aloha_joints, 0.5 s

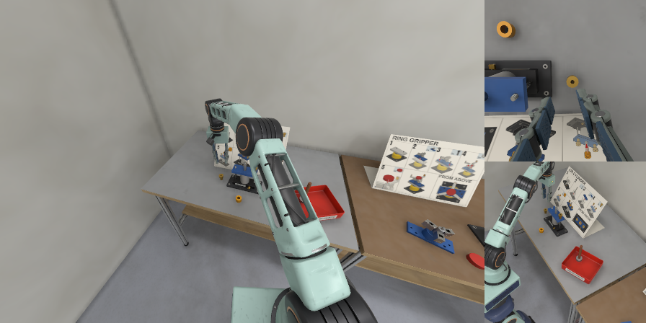R joints -18 60 15 47 -14 75 29, 642 271 159, -1 -1 -100, 0 100 -1, 36. Torso joints 423. Base. Camera 4 138 717, 75 3 -67, 4 -100 0
[-0.319, 1.047, 0.259, 0.815, -0.240, 1.316, 0.515, 0.26, 0.423, 0.000, 0.000, 0.000]

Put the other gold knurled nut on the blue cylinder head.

[-0.298, 1.188, 0.367, 0.797, -0.368, 1.216, 0.015, 0.25, 0.423, 0.000, 0.000, 0.000]
